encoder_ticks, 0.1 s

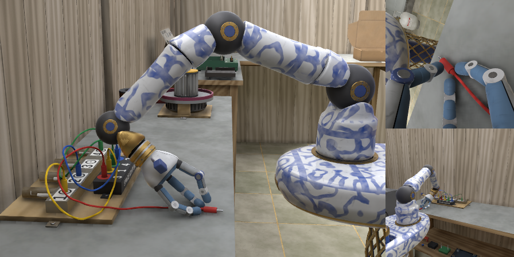R joints -12 61 10 74 15 92 24, 409 203 19, -77 14 -62, 61 -11 -78, 20, tips 0 -18 147, 15 9 147, -16 9 146. Torso joints 534. Base. Camera 353 1152 441, 7 -96 -26, -100 -8 0
1917,2746,2156,2886,2217,3092,2325,20,0,-18,147,15,9,147,-16,9,146,534,0,0,2048

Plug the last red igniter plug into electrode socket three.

1917,2737,2156,2896,2217,3085,2323,26,0,-20,147,19,11,147,-19,11,146,534,0,0,2048
